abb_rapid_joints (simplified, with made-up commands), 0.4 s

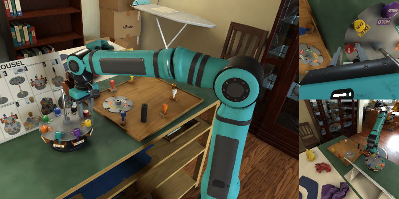R joints -23 -1 104 0 77 12, 595 232 927, 0 0 -100, -21 98 0, 42. Camera -179 600 1523, 62 -58 -53, -65 -76 7
MoveAbsJ [-23.5,-0.9,104.2,0.0,76.7,11.6], v10, fine, tool0;
g_MoveTo 42.1;

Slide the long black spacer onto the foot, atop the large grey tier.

MoveAbsJ [-23.4,-1.1,103.1,0.0,78.1,11.3], v20, fine, tool0;
